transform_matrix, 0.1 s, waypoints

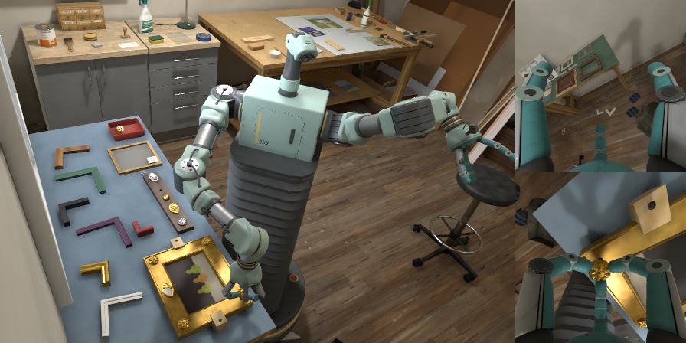R 560 33 49, 0 0 -100, -25 -97 0, 26, tips 0 -22 132, 17 11 132, -17 11 132. L 199 620 441, 61 64 -47, 72 -70 -3, 142, tips 0 82 147, 71 -41 147, -71 -41 147. Base. Camera 1240 132 1053, -78 -13 -62, -25 96 12
right matrix: 0.968 -0.252 0.000 0.560 -0.252 -0.968 0.000 0.033 0.000 0.000 -1.000 0.049; gripper: 0.026; thumb: 0.000 -0.022 0.132; index: 0.017 0.011 0.132; middle: -0.017 0.011 0.132
left matrix: 0.345 0.716 0.607 0.199 0.314 -0.698 0.644 0.620 0.885 -0.032 -0.465 0.441; gripper: 0.142; thumb: 0.000 0.082 0.147; index: 0.071 -0.041 0.147; middle: -0.071 -0.041 0.147
base: 0.000 0.000 0.000

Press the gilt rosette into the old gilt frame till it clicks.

right matrix: 0.968 -0.252 0.000 0.559 -0.252 -0.968 0.000 0.033 0.000 0.000 -1.000 0.048; gripper: 0.012; thumb: 0.000 -0.018 0.130; index: 0.010 0.008 0.128; middle: -0.010 0.008 0.128
left matrix: 0.344 0.716 0.607 0.199 0.315 -0.697 0.644 0.620 0.885 -0.030 -0.465 0.441
